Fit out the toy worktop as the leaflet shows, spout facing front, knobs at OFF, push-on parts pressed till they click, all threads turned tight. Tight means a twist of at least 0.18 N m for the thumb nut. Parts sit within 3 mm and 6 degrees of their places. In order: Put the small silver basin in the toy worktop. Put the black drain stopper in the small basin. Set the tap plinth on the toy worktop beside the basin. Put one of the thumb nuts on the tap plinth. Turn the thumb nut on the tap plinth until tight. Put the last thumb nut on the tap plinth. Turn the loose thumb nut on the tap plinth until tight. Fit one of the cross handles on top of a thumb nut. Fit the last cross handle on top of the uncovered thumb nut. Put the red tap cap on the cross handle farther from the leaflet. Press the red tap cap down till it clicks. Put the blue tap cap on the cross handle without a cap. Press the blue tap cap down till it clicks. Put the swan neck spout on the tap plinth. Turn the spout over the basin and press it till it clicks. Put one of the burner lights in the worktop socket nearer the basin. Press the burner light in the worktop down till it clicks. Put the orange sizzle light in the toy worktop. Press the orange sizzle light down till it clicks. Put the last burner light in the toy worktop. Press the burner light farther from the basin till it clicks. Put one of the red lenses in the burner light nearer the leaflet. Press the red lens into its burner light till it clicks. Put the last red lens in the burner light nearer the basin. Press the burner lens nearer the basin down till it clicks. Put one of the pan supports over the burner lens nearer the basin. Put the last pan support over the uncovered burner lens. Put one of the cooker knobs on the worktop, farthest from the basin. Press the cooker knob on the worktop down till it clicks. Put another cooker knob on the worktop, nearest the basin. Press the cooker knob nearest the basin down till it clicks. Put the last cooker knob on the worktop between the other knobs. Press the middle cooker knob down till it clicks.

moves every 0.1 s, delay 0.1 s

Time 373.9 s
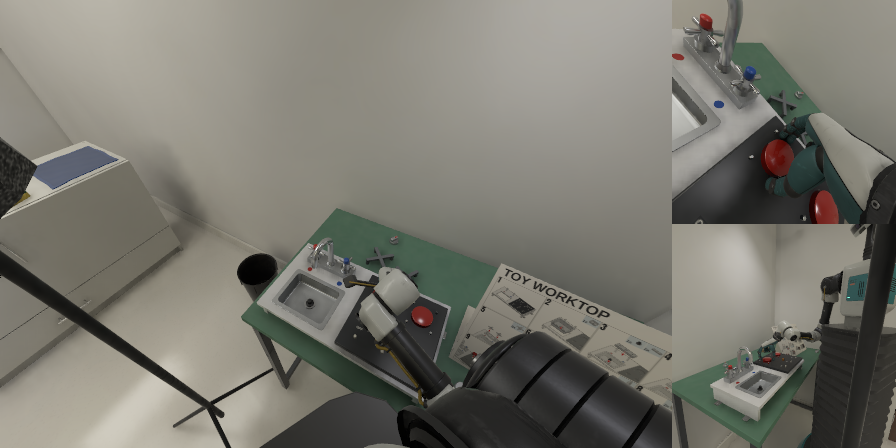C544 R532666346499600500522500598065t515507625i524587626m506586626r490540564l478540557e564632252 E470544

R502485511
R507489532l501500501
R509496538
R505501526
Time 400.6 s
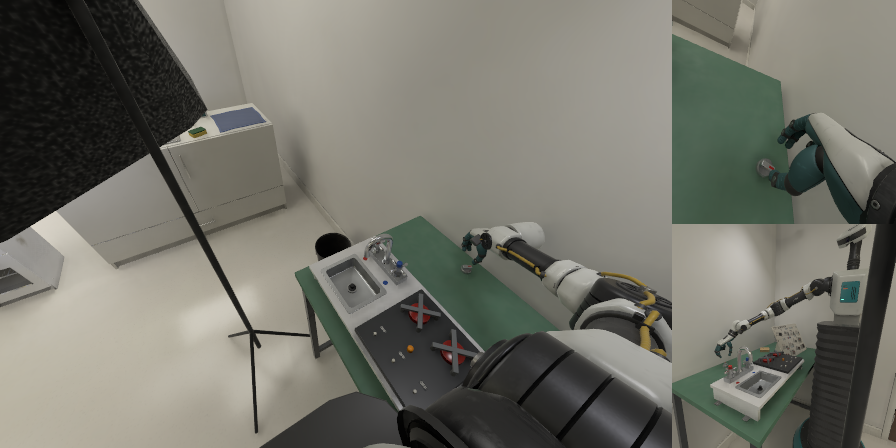C544 R614673386499600500494500600042t515518624i524575626m506575625r490540566l478539559e599591290 E470544

hold
hold
R498497498
hold
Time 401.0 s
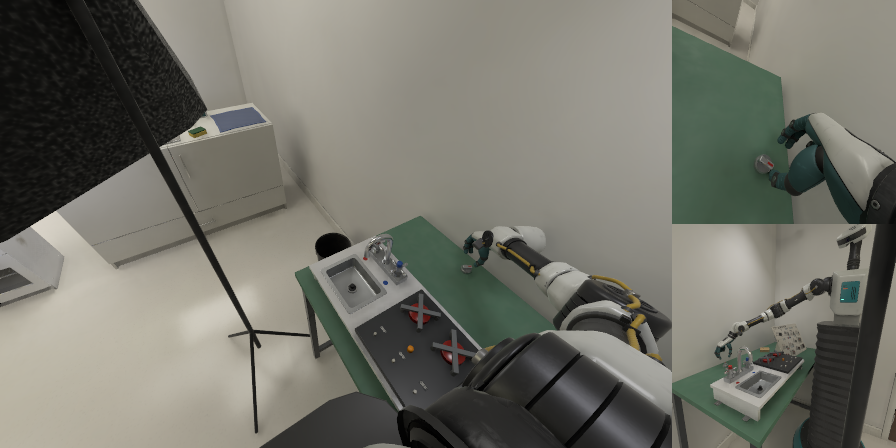C544 R615674386500600500493500600042t515518624i524575626m506575625r490540566l478539559e597593291 E470544

R498503498t500510500i500494500m500495500
R499515498500502500500
R498523498t500504500i500494500m500495500
R497524498500502500500t500503500i500495500m500495500
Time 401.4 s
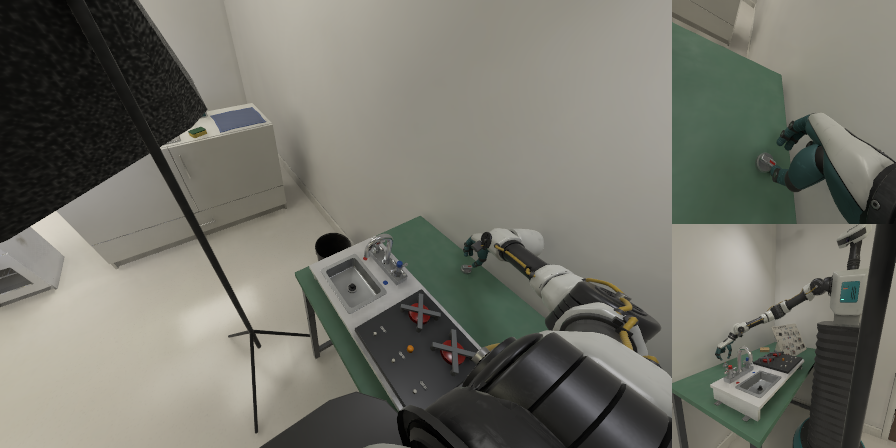C544 R615679386500600500495500600029t515526624i524569626m506570625r490540566l478539559e593597293 E470544

R497517499m500495500
R498511498t500504499i499497499m500498499
R498504498t500501500i500499500m500498500
Rt500505499i499496499m500497499r500500499
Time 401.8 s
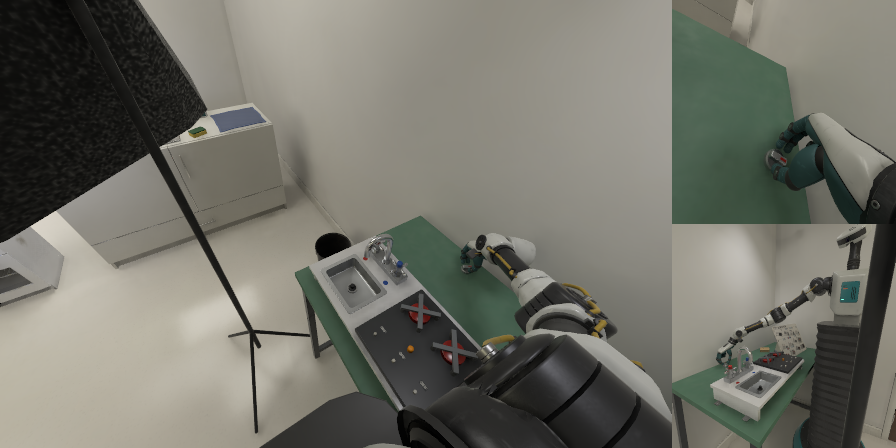C544 R615685386500600500496500600023t515529624i523565625m506566625r490540566l478539559e588601295 E470544

Rt501512497i499493498m500493498r500500497l501500497
R498497498t500502500i500499500m500499500r500501500l501500500
Rt500496501i501503501m500502501r500500501l500500501
Rt499492502i501505501
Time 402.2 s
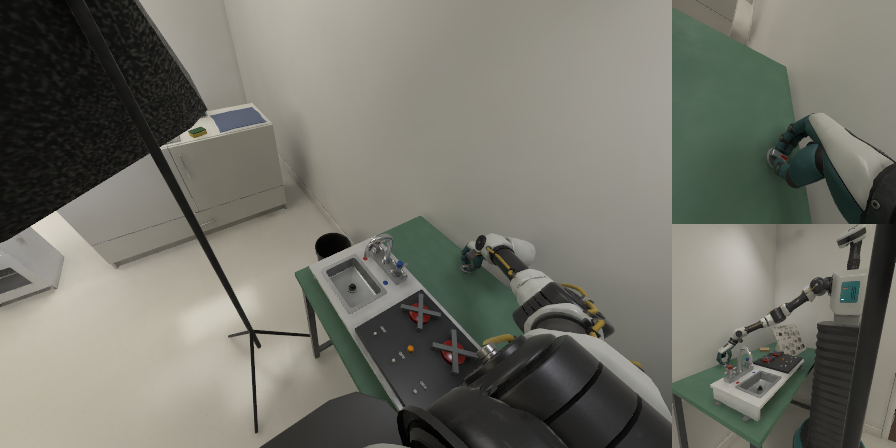C544 R615686386500600500496500600016t515533623i523563625m506564624r490540565l479539559e588601296 E470544

hold
R498496498i500501500
R498496497
hold
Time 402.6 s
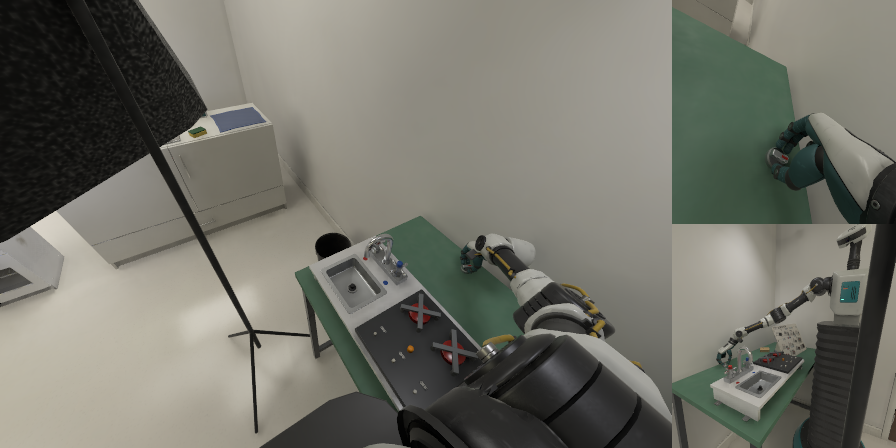C544 R615685386500600500496500600023t515528624i524566625m506565625r490540566l478539560e588601295 E470544

hold
hold
Rt500505500i500496500m500496500
Ri500495500
Rt500505500i500495500m500495500
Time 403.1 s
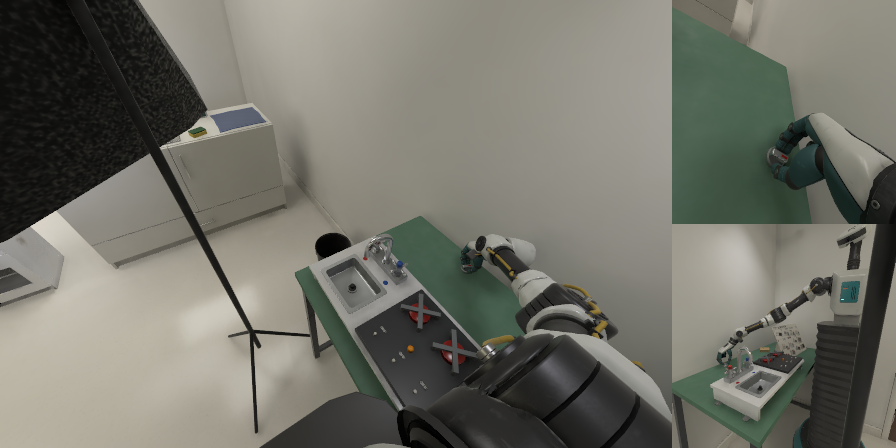C544 R615685386500600500496500600017t515531624i524563625m506562625r490540566l478539560e589601295 E470544

Rt500504500i500495500m500495500
Rt500504500i500495500m500495500
Rt500504500i500495500m500495500
Rt500501500i500499500m500499500
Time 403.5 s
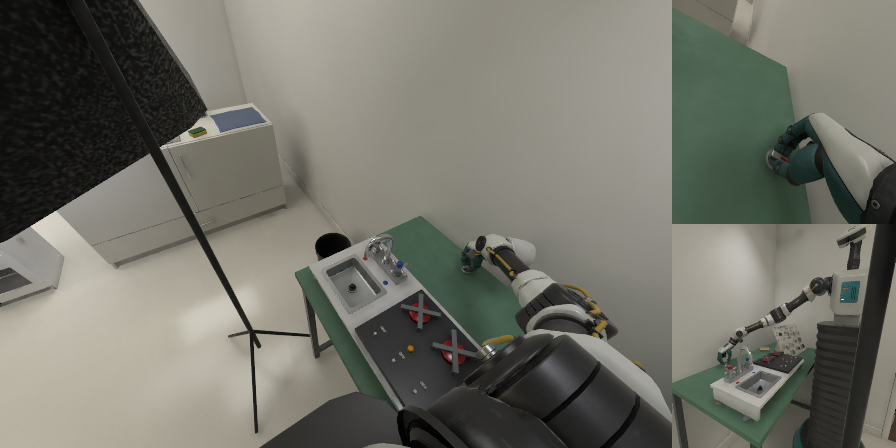C544 R615685386500600500496500600010t515533625i524558626m506558626r490540566l478539560e589601295 E470544

R498497498t501506498i499498499m500498499r500500499l501500499
Rt501512496i499496498m500497498r500500497l501500497
Rt502514495i499494498m500495497
Ri499494498m499494497r500500497l501500497
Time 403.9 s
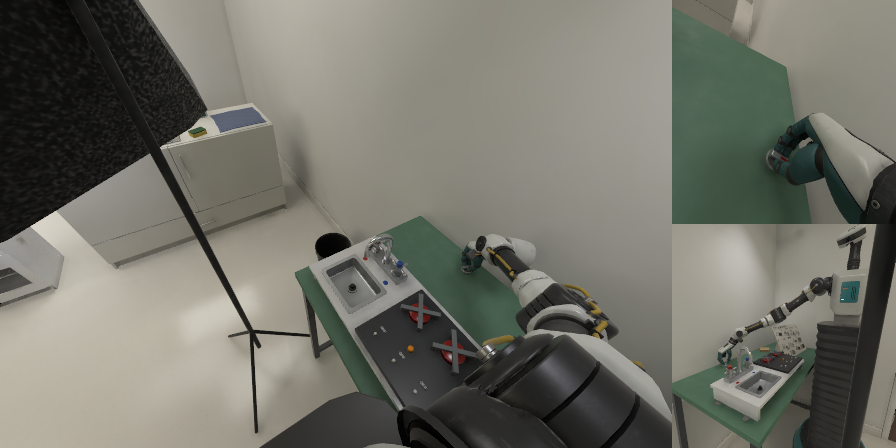C544 R615685386500600500496500600008t515535624i524558625m507558625r490540564l479539557e589601295 E470544

R498493499t501512496i498493498m499493497r500500497l501500497
R498488498
R499473498r500500497l500500498
R499459498r500500497l500500498
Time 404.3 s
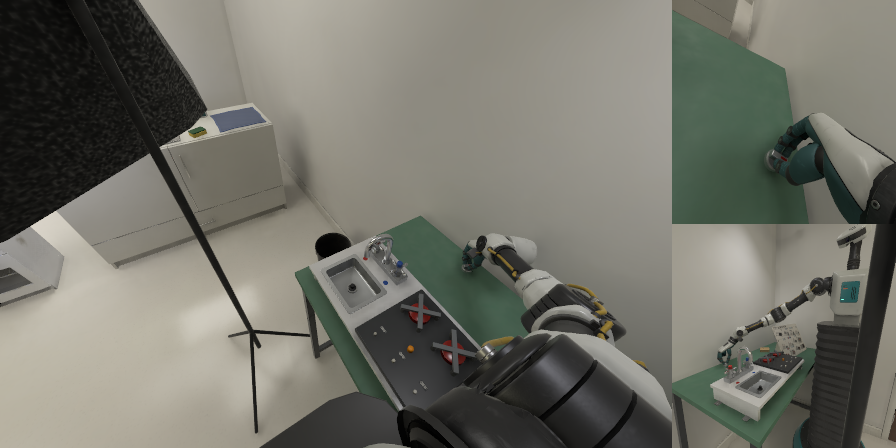C544 R615681386500600500496500600008t515535624i523558626m506558625r490540560l479539555e592599292 E470544

R499448498
R498448498r500501498l500501498
R497457498
R496469498
